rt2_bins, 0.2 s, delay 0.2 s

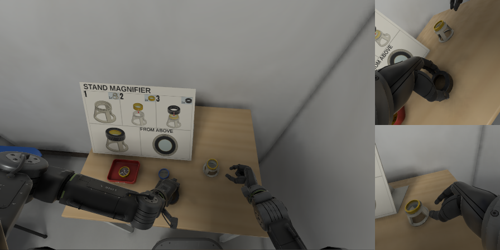R 381 -158 62, 42 65 -63, 84 -55 0, 10, tips 13 23 105, 13 55 105, 5 36 63, -8 34 55, -18 32 50. L 309 59 18, 0 0 -100, -92 40 0, 50, tips 13 -8 105, 20 -70 105, 5 -71 105, -9 -36 47, -18 -35 43. Base. Head 0 54. Camera 125 0 709, 59 0 -81, 0 -100 0

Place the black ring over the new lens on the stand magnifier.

0 134 136 119 128 127 131 223 128 128 128 128 128 128 128 128 128 128 128 128 128 128 128 144 106 141 129 126 143 141 128 130 128 128 126 128 128 126 128 128 128 128 128 128 128 128 128 128 128 128
